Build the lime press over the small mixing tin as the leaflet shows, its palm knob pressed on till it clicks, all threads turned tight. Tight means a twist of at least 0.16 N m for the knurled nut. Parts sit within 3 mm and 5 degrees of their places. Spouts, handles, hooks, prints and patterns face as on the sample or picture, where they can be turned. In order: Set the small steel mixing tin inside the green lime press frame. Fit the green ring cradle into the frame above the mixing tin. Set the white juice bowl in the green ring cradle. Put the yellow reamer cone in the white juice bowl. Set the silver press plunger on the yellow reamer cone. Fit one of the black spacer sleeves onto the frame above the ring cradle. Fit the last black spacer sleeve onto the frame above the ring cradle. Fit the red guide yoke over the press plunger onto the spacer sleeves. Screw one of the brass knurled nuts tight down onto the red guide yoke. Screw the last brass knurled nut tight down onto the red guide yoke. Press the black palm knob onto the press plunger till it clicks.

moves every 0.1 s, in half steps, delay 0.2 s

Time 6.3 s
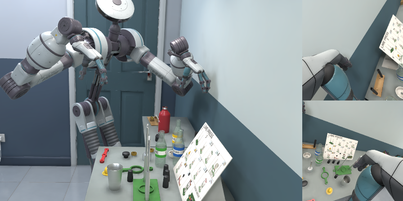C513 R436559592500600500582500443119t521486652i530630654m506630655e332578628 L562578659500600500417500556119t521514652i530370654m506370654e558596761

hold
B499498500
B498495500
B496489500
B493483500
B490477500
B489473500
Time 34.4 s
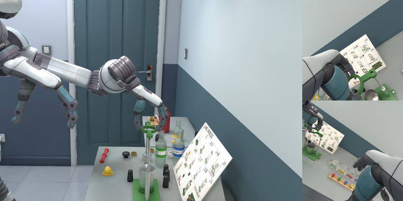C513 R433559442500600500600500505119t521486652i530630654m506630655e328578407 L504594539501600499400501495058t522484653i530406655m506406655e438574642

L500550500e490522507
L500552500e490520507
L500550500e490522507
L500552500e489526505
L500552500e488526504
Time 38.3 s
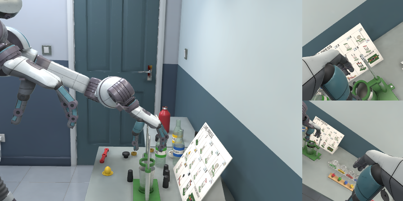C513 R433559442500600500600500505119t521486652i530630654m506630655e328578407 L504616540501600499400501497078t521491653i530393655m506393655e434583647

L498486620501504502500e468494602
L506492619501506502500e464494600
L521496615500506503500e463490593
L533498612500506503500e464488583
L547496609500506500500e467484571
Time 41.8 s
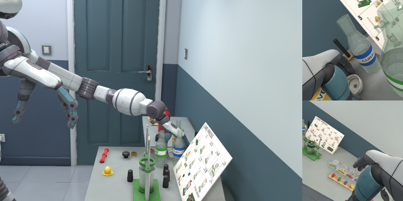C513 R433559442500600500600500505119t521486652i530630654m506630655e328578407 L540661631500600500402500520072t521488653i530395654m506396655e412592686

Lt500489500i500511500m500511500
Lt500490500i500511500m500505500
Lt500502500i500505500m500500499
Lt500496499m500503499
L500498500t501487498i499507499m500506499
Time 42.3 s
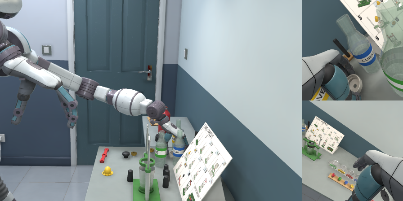C513 R433559442500600500600500505119t521486652i530630654m506630655e328578407 L540661631500600500402500520053t521480654i530407655m506406655e412592686

L500484500t502476496i499512498m500509499
L500466500t502476496i499514497m501509498
L500436500t501475495i500516496m501511497
L498412501i500516497e505464524
L500392500e509454526
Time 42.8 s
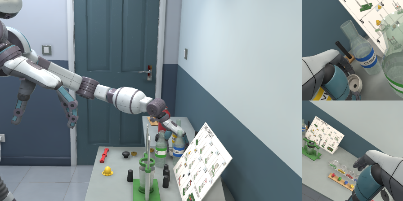C513 R433559442500600500600500505119t521486652i530630654m506630655e328578407 L540657631501600500402500520051t522479653i530408655m505407655e412591687

L500386500t501475495e509452523
L499386498e510454517
L498384497e513454515
L496384491e514454512
L492390479e516458506
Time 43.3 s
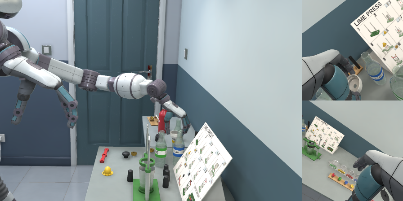C513 R433559442500600500600500505119t521486652i530630654m506630655e328578407 L540629631501600500402501520051t522479653i530408655m506407655e413581693

L485394462e516460498
L475404444e519466492
L467418427e519474486
L464436415e522482479
L460452406e525488472
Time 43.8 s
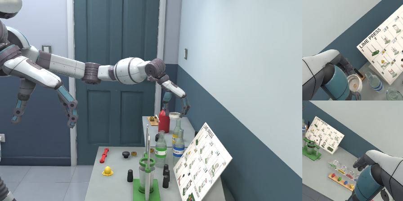C513 R433559442500600500600500505119t521486652i530630654m506630655e328578407 L535602622501600500402501520051t522479653i530409655m506407655e417570694

L456466401e525494467
L455474397e526498461
L455476397e528496457
L456476394e529494452
L457476396
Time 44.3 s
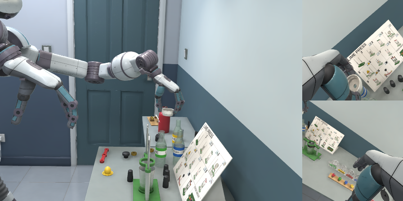C513 R433559442499600500600501505119t521486652i530630654m506630655e328578407 L524592597501600500402501520051t522479653i530409655m506407655e423568687

L458470397
L459468399
L461464398e535482435
L462462396e536478430
L464464395e532480425
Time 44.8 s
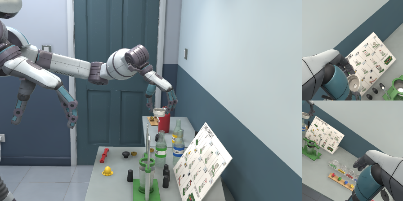C513 R433559442499600500600501505119t521486652i530630654m506630655e328578407 L514584570501600500402501520051t522479653i530409655m506407655e431566673

L467474396e528486423
L470510406e519502430
L474552420e509524444
L483586448e497544468
L490604473e486556488
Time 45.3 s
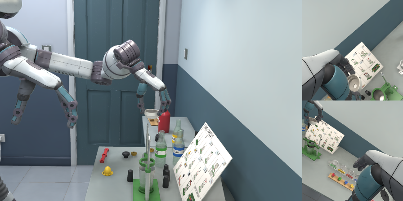C513 R433559442499600500600501505119t521486652i530630654m506630655e328578407 L505581545500600500402500520051t522479653i530409655m506407655e439563654

L497614492e480560502
L499614498e477558506
L500612500e479556508
L500602500e479550505
L500578500e484538504
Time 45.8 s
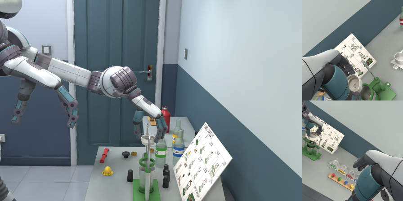C513 R433559442500600500600500505119t521486652i530630654m506630655e328578407 L503608539500600500402500520051t522479653i530409655m506407655e436576650

L501548502
L498522501
L498508501
hold
hold
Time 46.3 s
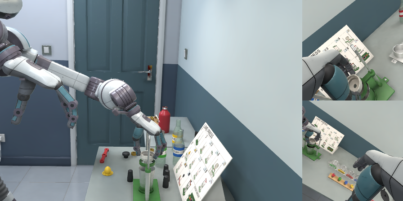C513 R433559442500600500600500505119t521486652i530630654m506630655e328578407 L503623539500600500402500520051t522479653i530409655m506407655e432584651

L500502500502500499500
L500506500
L500510497502500499500
L499512498
L500512500
L501514502
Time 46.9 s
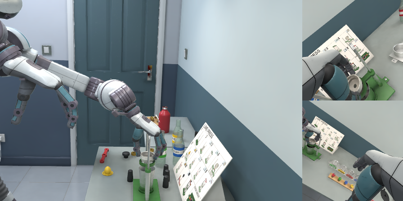C513 R433559442500600500600500505119t521486652i530630654m506630655e328578407 L503624539501600501402501520051t522479653i530409655m506407655e432585650

L503514500
L500514500
hold
hold
hold
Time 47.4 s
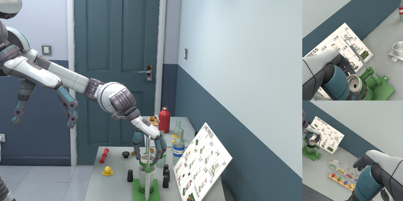C513 R433559442500600500600500505119t521486652i530630654m506630655e328578407 L503627539501600501402501520051t522479653i530409655m506407655e431586650

Lt501481497i499511498m500509498
Lt500494499i500504499m500503499
Lt500501500i500499500m500499500
hold
Li500499500m500499500
Lt501500500i500499500m500499500
Lt500502500i500497500m500497500
Lt500504500i500496500m500495500
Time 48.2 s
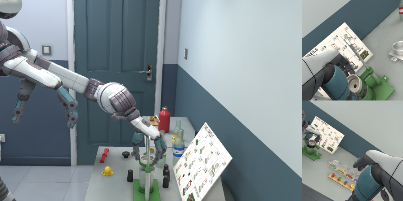C513 R433559442500600500600500505119t521486652i530630654m506630655e328578407 L503627539501600501402501520055t522481653i530407655m505406655e431586650

Lm500496500
Lt500501500i500497500
Lt500499500
Lt500498500
hold
Li499500500
Lm500501500
L500498500t500502500i500498500m500499500
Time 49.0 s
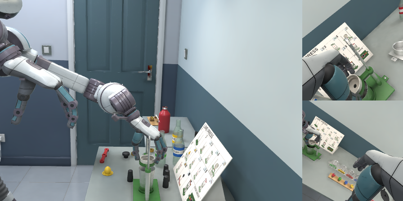C513 R433559442500600500600500505119t521486652i530630654m506630655e328578407 L503628539501600501402501520061t522483653i530402655m505401655e431587650

L500486500t500505500i500495500m500495500
L500470500t500506500i500494500m500494500
L496444501e512470503
L485430503
L452446515
L415482529
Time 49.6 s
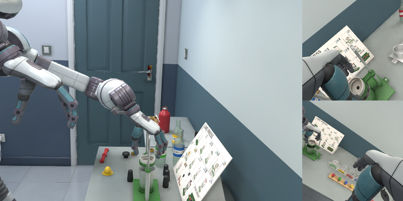C513 R433559442500600500600500505119t521486652i530630654m506630655e328578407 L503622539501600501402501520072t522488653i530396655m505396655e432584651

L395506536e474522556
L394516537e471522555
L395526536500500503500e467526553
L398534539e464532553
L405540546e458532558
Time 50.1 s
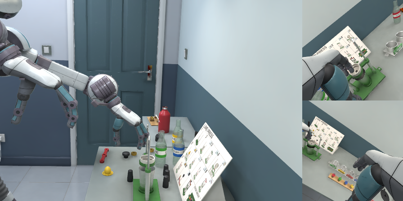C513 R433559442500600500600500505119t521486652i530630654m506630655e328578407 L481617547502600500402502520073t522489653i530396655m505395655e428585661

L413548557t500497500i500502500m500502500e452530564
L430556567t500493500i500505500m500505500e444526572
L449568576t500490500i500509500m500509500e438524579
L476572579t500489500i500510500m500511500e435518581
L490578579t500499500i500501500m500501500e436512578
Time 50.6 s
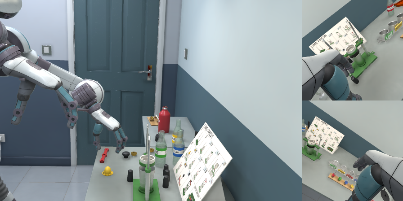C513 R433559442500600500600500505119t521486652i530630654m506630655e328578407 L459629561501600500402501520066t522485653i530399655m505398655e417593677

L497582568498500501500t500492499i500505499m501503499e439512566
L500580554t500501500i500502500m500502500e447514550
L501566532t500497500i500505500m500505500e464514526
L501544512t500496500m500502500
L500522500t501485498i500509499m500504499
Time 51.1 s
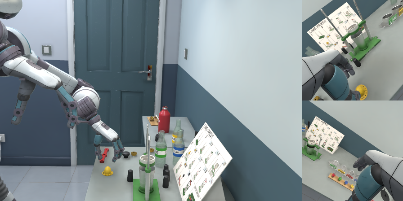C513 R433559442500600500600500505119t521486652i530630654m506630655e328578407 L457649578501600500402501520049t522476653i530407654m506406654e401597695

Lt500499500i500501500m500501500
hold
Lt499507501
L500502500
L500510500
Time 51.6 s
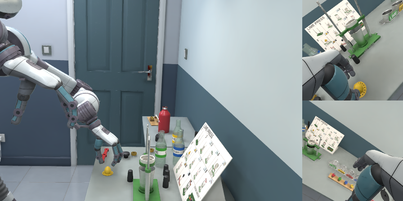C513 R433559442500600500600500505119t521486652i530630654m506630655e328578407 L457653578501600500402501520043t522473653i530410654m506409654e398598696

L500520500
L502528499
L502534499t500497500i500501500m500502500
L500532500t500498500i500501500m500501500
L498524501t500494500i500503500m500501500
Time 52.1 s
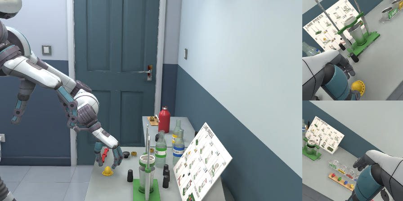C513 R433559442500600500600500505119t521486652i530630654m506630655e328578407 L457657578501600500402501520045t521475653i530410654m506409654e398600696

L500512500t500499500i500501500m500501500
Lt500496500i500504500m500505500
Lt500494500i500506500m500508500
Lt500491500i500509500m500510500
Lt500489500i500511500m500511500
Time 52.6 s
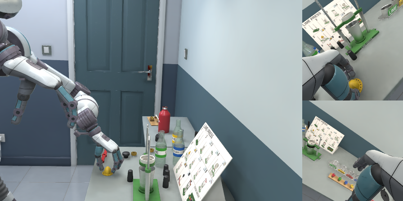C513 R433559442500600500600500505119t521486652i530630654m506630655e328578407 L457661578501600500402501520036t522470653i530413654m506413654e396602695

Lt500498500i500501500m500501500
Lt500494498i500503499m500501499
Lt501488496i500505498m500502498
L500500500t501488496i500507498m500504498
L500486500t500491497i500507498m500505498e508490501
L502470499t500494499i500506499e514484502
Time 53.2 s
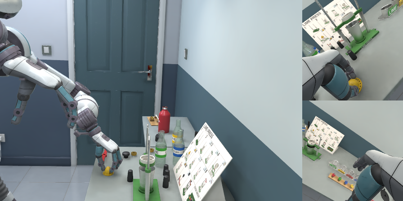C513 R433559442500600500600500505119t521486652i530630654m506630655e328578407 L457661578501600500402501520020t522461653i530421654m506420654e396602695

L506442488m501505499e525478494
L510422473i500504499m501504499e538478480
L518414450t500491497i500504498m501504499e555480456
L525420433t500491498i500504499e563484437
L532424421t501490498i499505499m500505499e568486424
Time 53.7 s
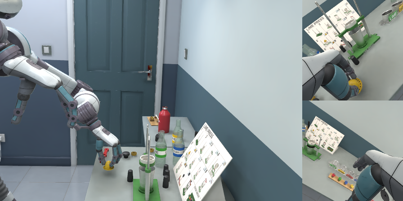C513 R433559442500600500600500505119t521486652i530630654m506630655e328578407 L458651576501600499402501520020t522462653i530423654m506421654e401598694

L536426420t500491498e568482419
L544428424e564478422
L553428430e561470424
L563432440e554464431
L573434447
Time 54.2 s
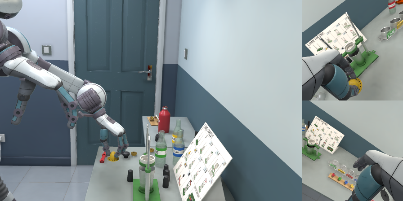C513 R433559442499600500600501505119t521486652i530630654m506630655e328578407 L467631557500600500402500520019t522461653i530423654m506421655e417594676

L582436456
L589442463t501489497i500506498
L594448470t501488497i500507498m500506498e537456452
L593460472t501487496e532460455
L578496478i500507498e518482463
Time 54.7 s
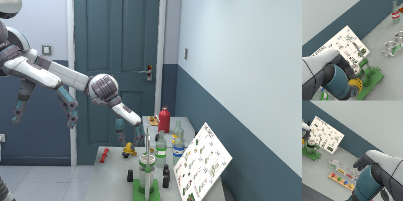C513 R433559442499600500600501505119t521486652i530630654m506630655e328578407 L486614544500600500402500520019t522461653i530423654m506421655e430584659

L553538484t501486496i500508498m501507498e502508476
L527552493m501507497
L510544500
L500524503
Lt500491498i499505499m500505498
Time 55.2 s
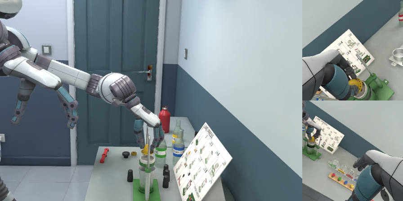C513 R433560442499600500600501505119t521486652i530630654m506630655e328578407 L503615539500600500402500520018t522461653i530423654m506422655e434581650

hold
hold
hold
hold
L500504500
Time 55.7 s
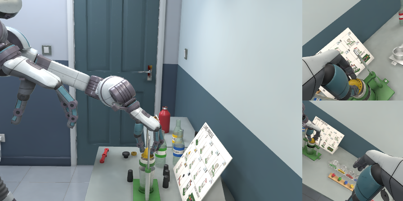C513 R433559442500600500600500505119t521486652i530630654m506630655e328578407 L503618539501600500402501520019t522461653i529423655m505422655e433582651

L500506500497500500500
L500510500
L501512502
L500514500
L500516500
L500514500
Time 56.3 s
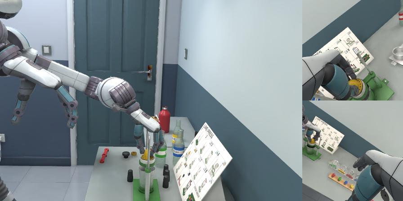C513 R433559442500600500600500505119t521486652i530630654m506630655e328578407 L503620539501600499402501520019t522461653i529423655m505422655e432584651

L500512500
L500506500
hold
Lt500489497i500505498m501505498
L500502500t500490497
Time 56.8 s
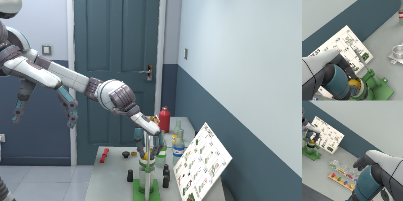C513 R433559442500600500600500505119t521486652i530630654m506630655e328578407 L503623539501600498402501520019t522461653i529423655m505422655e431585651

Lt500492498i500503499m501504499
Lt500497500i500501500m500501500
Lt500501500i500500501m499500500
Li500499500m499499500
Lt500501500
Lt500501500i500498500m500498500
Lt500503500i500496500m500496500
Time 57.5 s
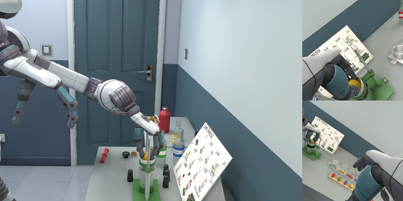C513 R433559442500600500600500505119t521486652i530630654m506630655e328578407 L503623539501600499402501520021t522463653i530423655m505421655e431585651

Lt500505500i499494500m501494500
Lm500496500
Lt500502500i500498500m501499500
L500498500m500501500
Lt500499500
Lm500501500
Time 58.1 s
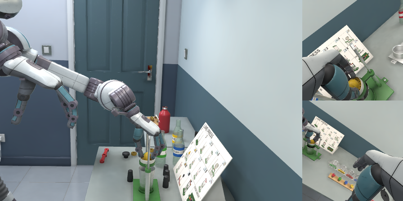C513 R433559442500600500600500505119t521486652i530630654m506630655e328578407 L503623539501600499402501520032t521468654i529417655m505416655e431586651

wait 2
L500488500t500503500i500497500m500497500
L500470500t500506500i500494500m500494500
L500448500500498500500e513470498
L500430500501496502500
L500412500501494502500
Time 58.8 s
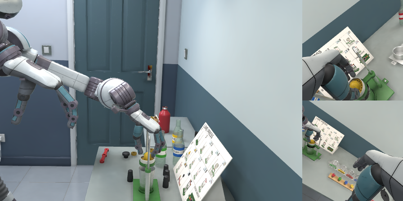C513 R433559442500600500600500505119t521486652i530630654m506630655e328578407 L503619539501600498402501520038t521471654i530413655m505413655e432584651

L500398500500490500500
L501392509500488500500e523446491
L504396522502486499500e522442499
L510420552503484500500e509456523
L513448579501484502500e495474545
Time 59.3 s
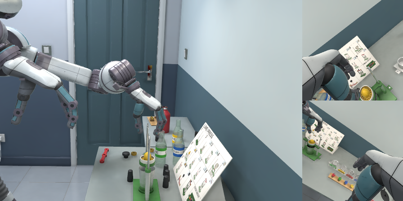C513 R433559442499600500600500505119t521486652i530630654m506630655e328578407 L503595540501600498401501512042t521473654i530411655m505411655e437574649

L519480602501486502500e483492566
L519504609500488500500t500495500i500502500m500503500e476504576
L515518610500488500500t500493500i500505500m500506500e470512578
L508516607500488500500i500505500e467510578
L502514609501488502500i500505500m500505500e463506578
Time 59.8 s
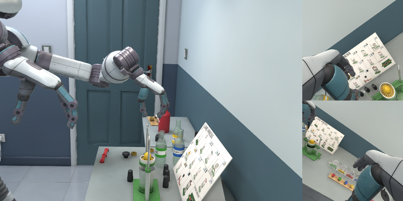C513 R433560442500600500600500505119t521486652i530630654m506630655e328578407 L507587563501600499400501499039t521471654i530412655m505412655e435568662

L498516610501488502500t500497499i500502499m500501499e460506578
L493512611501488502500t500492498i500504499m500503499e456506579
L491514610501488502500t500500499i500501500m500501500e453506578
L489514609502490499500t500502500e449504576
L488522607502490499500t500504501e445506574
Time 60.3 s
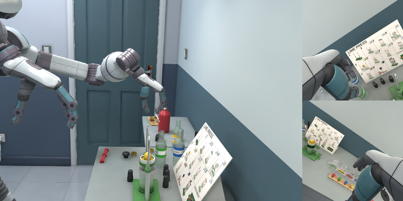C513 R433559442500600500600500505119t521486652i530630654m506630655e328578407 L506591591501600499401501489024t522462652i530418654m505418654e425570682

L488536600500488500500e445510567
L489556591501486502500
L492580565501484502500
L497594537501484502500
L501604514501486502500e478540501
